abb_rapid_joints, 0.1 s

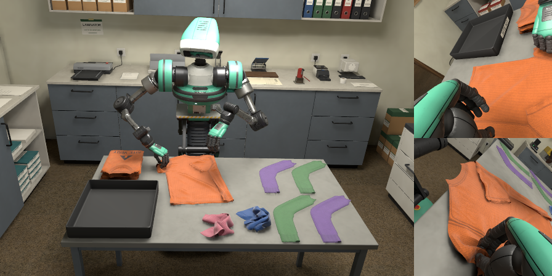R joints 8 55 -22 108 84 -68 -64, 365 -216 17, 1 0 -100, 10 100 0, 0, tips 17 45 121, 22 59 126, 4 56 125, -12 51 122, -28 53 110. L joints 35 27 -31 116 46 -88 1, 454 63 170, -2 1 -100, -69 72 2, 23, tips 15 -28 125, 21 -66 125, 4 -66 125, -12 -67 122, -28 -69 110. Torso joints 317. Base. Camera 2068 -86 1012, -90 6 -44, 5 100 3
T_ROB_R: MoveAbsJ [8.0,54.6,-22.4,108.1,84.3,-68.5,-63.9], vmax, fine, tool0;
T_ROB_R: g_MoveTo 0.0;
T_ROB_R: Set_thumb [17.4,45.3,121.2];
T_ROB_R: Set_index [21.8,58.9,125.9];
T_ROB_R: Set_middle [3.9,55.9,124.8];
T_ROB_R: Set_ring [-12.4,51.3,122.2];
T_ROB_R: Set_little [-27.6,52.9,109.5];
T_ROB_L: MoveAbsJ [34.5,27.2,-31.0,115.7,46.0,-87.6,1.0], vmax, fine, tool0;
T_ROB_L: g_MoveTo 23.3;
T_ROB_L: Set_thumb [14.6,-27.7,124.6];
T_ROB_L: Set_index [21.0,-66.0,125.2];
T_ROB_L: Set_middle [3.6,-66.1,125.1];
T_ROB_L: Set_ring [-12.5,-66.6,121.9];
T_ROB_L: Set_little [-27.5,-68.6,109.6];
Set_torso [317.0];
Set_base [0.0,0.0,0.0];

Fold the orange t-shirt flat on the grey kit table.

T_ROB_R: MoveAbsJ [8.1,54.5,-22.5,108.0,84.2,-68.5,-63.9], vmax, fine, tool0;
T_ROB_R: Set_thumb [18.5,65.8,110.9];
T_ROB_R: Set_index [20.1,40.5,118.5];
T_ROB_R: Set_middle [4.6,49.3,121.3];
T_ROB_R: Set_ring [-12.3,50.8,122.0];
T_ROB_L: MoveAbsJ [36.6,28.3,-27.9,115.1,45.2,-90.7,5.5], vmax, fine, tool0;
T_ROB_L: g_MoveTo 29.5;
T_ROB_L: Set_thumb [14.6,-23.7,124.6];
T_ROB_L: Set_index [21.0,-70.0,125.2];
T_ROB_L: Set_middle [3.6,-70.1,125.1];
T_ROB_L: Set_ring [-12.5,-70.6,121.9];
T_ROB_L: Set_little [-27.5,-72.6,109.6];
Set_base [0.1,0.0,0.0];
